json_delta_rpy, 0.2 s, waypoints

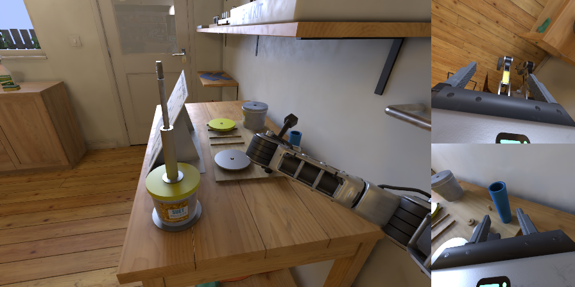R 535 -456 95, 43 -80 -43, -88 -47 0, 56. L 326 209 220, 0 0 -100, 0 -100 0, 110. Base. Camera 123 -36 418, 80 -35 -48, -40 -92 0

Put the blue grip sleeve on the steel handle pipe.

{"right": {"position": {"x": 13.9, "y": -25.7, "z": -6.0}}, "left": {"position": {"x": 0.1, "y": -0.2, "z": 0.0}}, "base": {"forward": 0.2, "left": 0.0, "turn_left": 0.0}}
